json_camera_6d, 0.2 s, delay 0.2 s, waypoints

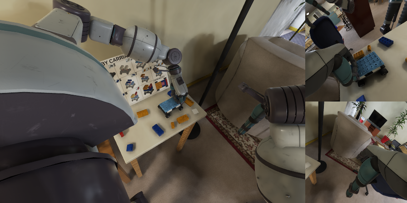R 381 76 513, 0 60 80, 85 -42 31, 119, tips 21 -14 152, 30 130 154, 6 130 155. L 140 -7 812, 0 60 80, -54 -68 51, 0, tips 24 -48 132, 28 -64 134, 9 -54 86. Base. Head 58 53. Camera 1457, 0 -60 -80
{"right": {"position": [0.381, 0.076, 0.513], "rotation": [-0.522, -0.684, 0.510, 0.853, -0.418, 0.313], "gripper": 0.119, "thumb": [0.021, -0.014, 0.152], "index": [0.030, 0.130, 0.154], "middle": [0.006, 0.130, 0.155]}, "left": {"position": [0.140, -0.007, 0.812], "rotation": [-0.845, 0.430, -0.319, -0.535, -0.677, 0.505], "gripper": 0.000, "thumb": [0.024, -0.048, 0.132], "index": [0.028, -0.064, 0.134], "middle": [0.009, -0.054, 0.086]}, "base": [0.000, 0.000, 0.000], "head": [1.021, 0.930]}

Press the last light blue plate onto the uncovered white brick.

{"right": {"position": [0.382, 0.075, 0.514], "rotation": [-0.522, -0.683, 0.511, 0.853, -0.418, 0.313], "gripper": 0.119, "thumb": [0.021, -0.014, 0.152], "index": [0.030, 0.130, 0.154], "middle": [0.006, 0.130, 0.155]}, "left": {"position": [0.139, 0.004, 0.826], "rotation": [-0.845, 0.433, -0.314, -0.534, -0.676, 0.507], "gripper": 0.000, "thumb": [0.026, -0.062, 0.126], "index": [0.030, -0.053, 0.128], "middle": [0.009, -0.055, 0.083]}, "base": [0.000, 0.000, -0.001], "head": [1.017, 0.932]}
